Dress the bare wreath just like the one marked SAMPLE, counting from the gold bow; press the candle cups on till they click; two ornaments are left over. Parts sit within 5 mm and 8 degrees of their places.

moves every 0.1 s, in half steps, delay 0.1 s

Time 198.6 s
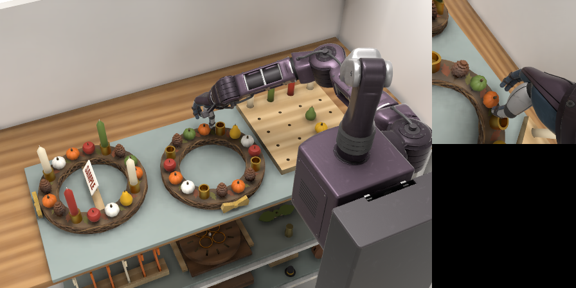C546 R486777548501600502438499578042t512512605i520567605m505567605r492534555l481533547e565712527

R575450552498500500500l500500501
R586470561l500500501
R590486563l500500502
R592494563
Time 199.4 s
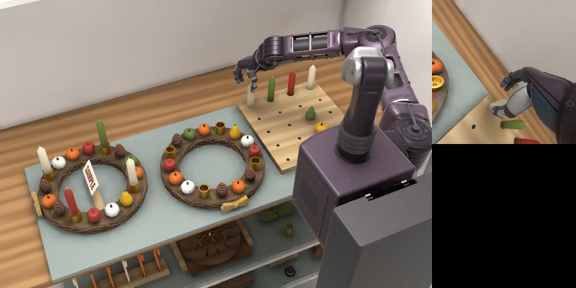C546 R518765572500600501438499578042t512512605i520567605m505567605r492534555l482533550e595704532

R581516557500500500500
R565540544
R540556528
R517554511
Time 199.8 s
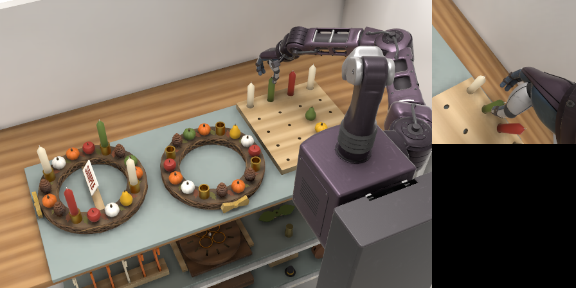C546 R534769584500600500438500578042t512512605i520567605m505567605r492534555l482533550e604707532

R502544500
R498530496
R498516496
R500506498
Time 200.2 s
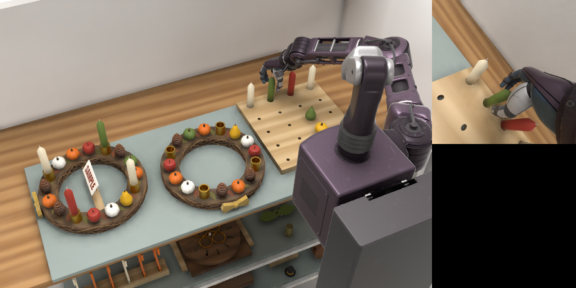C546 R537778586500600500438500578042t512512605i520567605m505567605r492534555l482533550e604713532

hold
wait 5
R498498496
hold
hold
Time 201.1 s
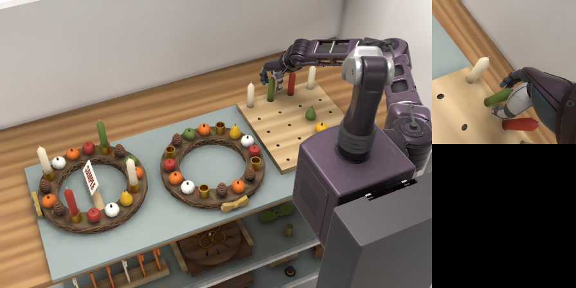C546 R537779586500600500438500578042t512512605i520567605m505567605r492534555l482533550e604713532

R498498498
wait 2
Rt500512500i500488500m500488500
R500498496
Rt500512500i500488500m500487500
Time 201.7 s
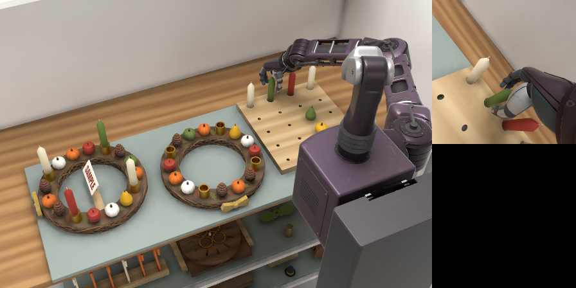C546 R537779586500600500438500578038t512514605i520565605m505565606r492534555l482533550e603713532

Rt501503499i499498499m500498499
R500498498t501507498i499496499m500496498r500500498l500500499
Rt500500499i500499500m500498500r500501500l501500500
Rt500505499i500496500m500495499r500500499l500500499
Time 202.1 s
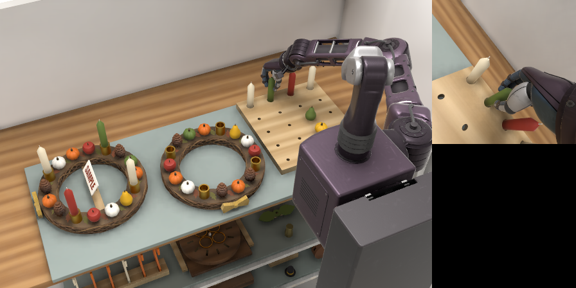C546 R537779586500600500438500578018t513524604i520555605m505555605r492534555l482533550e604713532

Rt501510497i499494498m500494498r500500498l500500498
Rt501513496i499494498m500494497l500500498
Rm500494498r500500498l501500498
Rt501512497r500500498l501501498
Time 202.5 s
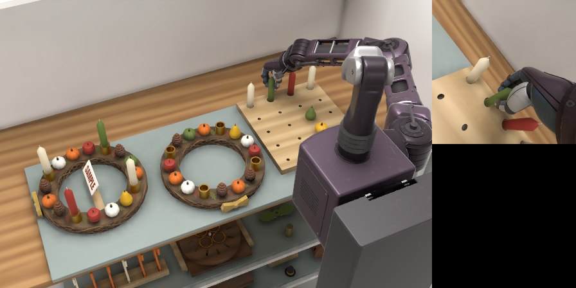C546 R537779586500600500438500578015t513525604i520552605m505553605r492534554l482533548e604713532

Rt501511497i499494499r500500498
Rr500500498l500500498
hold
R500492496i499494498r500500498l500500498
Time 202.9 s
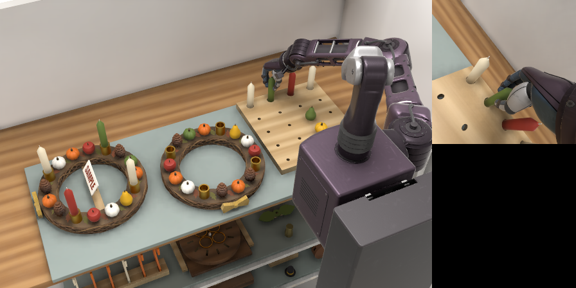C546 R537779586500600500438500578014t513526604i520552605m505553605r492534551l482534546e604713532

R500480496
R500466498
R498454496r500501498l500501499
R496440494
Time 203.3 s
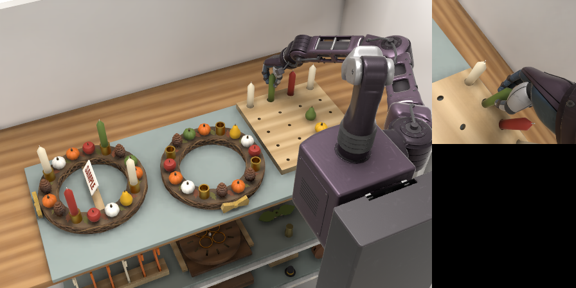C546 R537775586500600500438500578014t513525604i520552605m505553605r492534549l482534544e605711532

R491424490500498500500
R479412481
R462410468500496500500
R443424451500496500500r499501499l500500499
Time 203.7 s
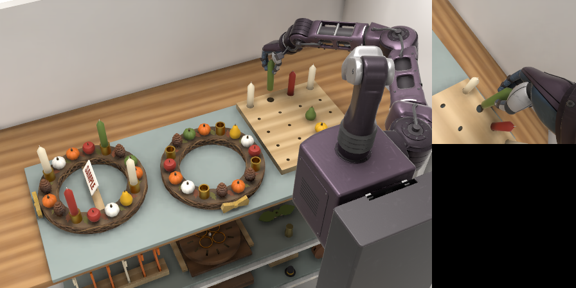C546 R534759584500600500437499578014t513525604i520552605m505553605r492535548l482535543e606704531

R428442440500494500500e468458498
R418462433
R414478429500494500500
R412490427500494500500
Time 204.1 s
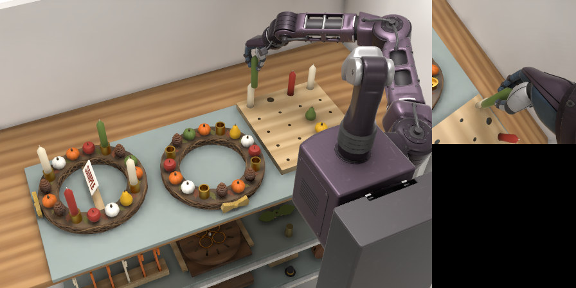C546 R520749572500600501434499576014t513525604i520552605m505553605r491535547l482535543e600696531

R412496425500494500500
R412498425500494500500
R412498427500494500500
R412500427500494500500
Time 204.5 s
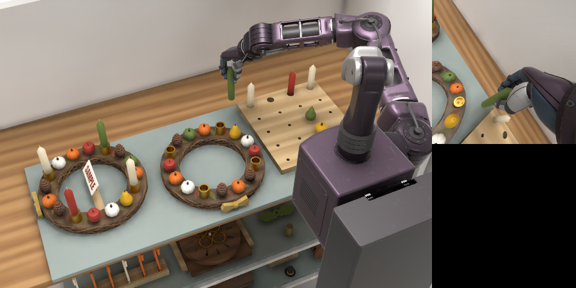C546 R502748557500600501431499573014t513525604i520552605m505553605r491535547l482535543e587694530

R412500425500494500500
R412500425500494500500
R414498427
R414500425500496500500e416498467
